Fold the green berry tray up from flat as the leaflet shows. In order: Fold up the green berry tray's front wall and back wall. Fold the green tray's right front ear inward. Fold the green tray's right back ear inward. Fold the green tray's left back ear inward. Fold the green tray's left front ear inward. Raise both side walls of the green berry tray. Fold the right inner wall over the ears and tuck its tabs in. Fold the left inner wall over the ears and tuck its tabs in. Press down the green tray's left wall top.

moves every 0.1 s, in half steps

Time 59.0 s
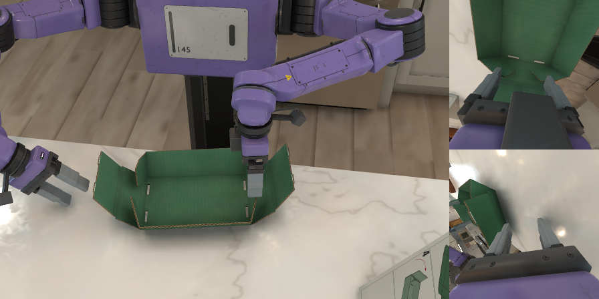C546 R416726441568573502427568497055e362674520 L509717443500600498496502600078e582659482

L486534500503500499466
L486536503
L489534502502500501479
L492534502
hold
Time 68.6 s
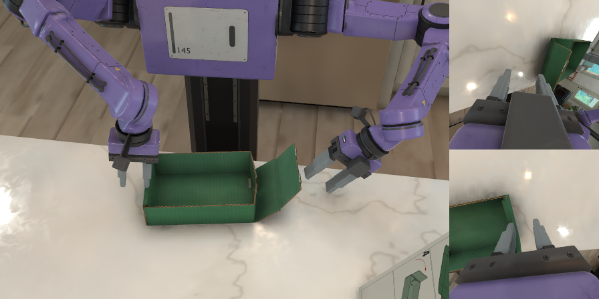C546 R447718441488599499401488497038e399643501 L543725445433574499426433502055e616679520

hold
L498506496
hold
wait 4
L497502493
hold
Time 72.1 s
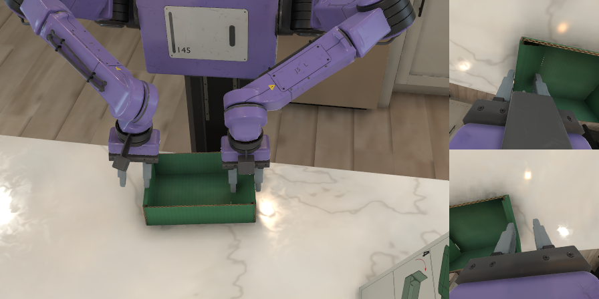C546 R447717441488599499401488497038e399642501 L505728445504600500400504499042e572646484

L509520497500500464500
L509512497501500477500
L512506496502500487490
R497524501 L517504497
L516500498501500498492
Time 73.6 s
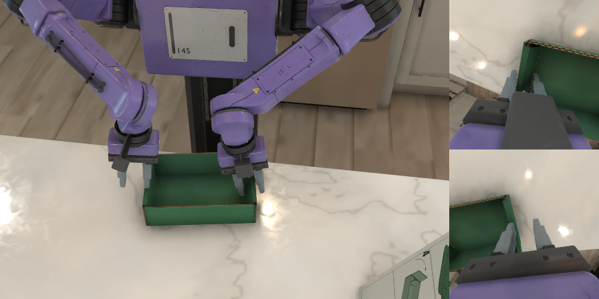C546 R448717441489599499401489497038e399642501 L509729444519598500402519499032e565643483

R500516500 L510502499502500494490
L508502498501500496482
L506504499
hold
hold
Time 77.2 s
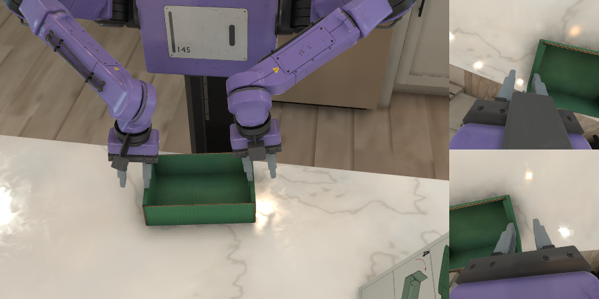C546 R447717441489599498401489497038e399643501 L513718445513599500401513498037e574640489

R501442503502500494500 L500452500502500508500
R500414512501500491516 L501420506499500509516e524480530
R495408533501502491500 L508402524498500511500e536476540
R490414551501502491540 L518404538500500512540e545480548
R489434553501500491540 L519422541500500512540e546486547
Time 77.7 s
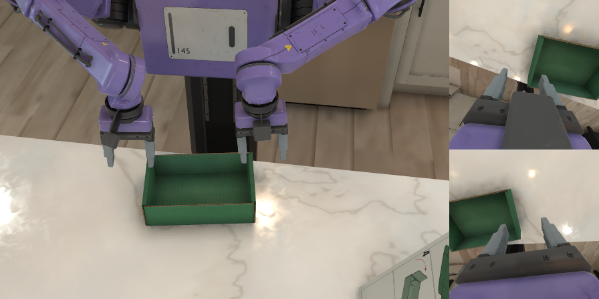C546 R447703444495600499400495498084e395637507 L515704447506600500400506499084e579637495

R491452547501500491500 L517444535502500511500
R494474532 L511468524502500508500
L505484511
R498498506501500498500
hold
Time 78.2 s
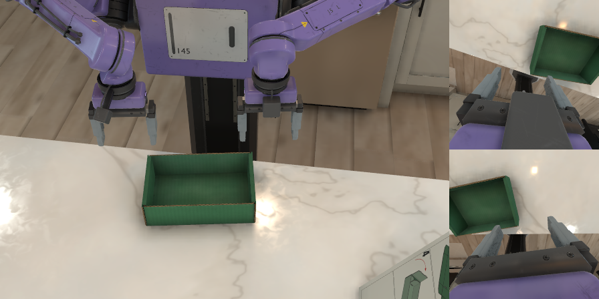C546 R445697451499600500400499498094e390636513 L517696452500600500400500499094e585636500

hold
hold
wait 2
R499500504 L501500503
hold
R498498503
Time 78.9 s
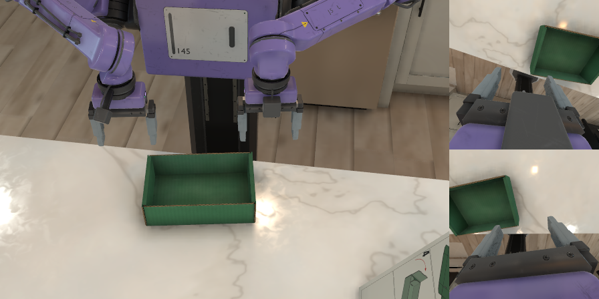C546 R445697451499600500400499498094e390636513 L517696452500600500400500499094e585636500

hold
hold
hold
hold
hold
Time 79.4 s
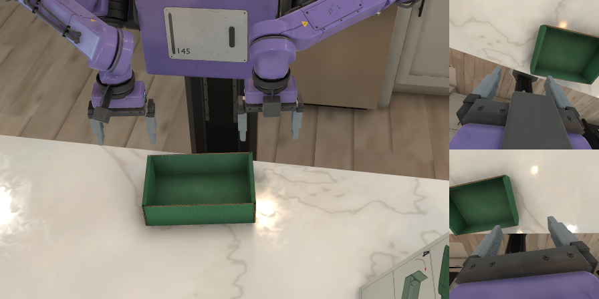C546 R445697451499600500400499498094e389635513 L517696452500600500400500499094e585636500

hold
hold
hold
hold
hold
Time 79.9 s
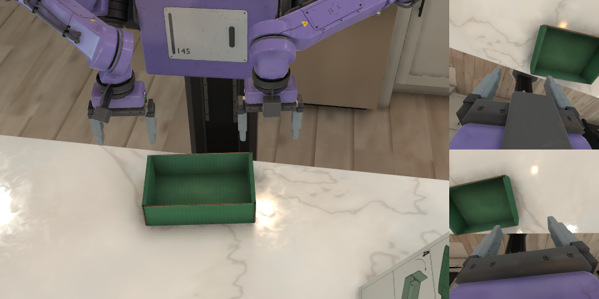C546 R445697451499600500400499498094e389635513 L517696452500600500400500499094e585636500

done
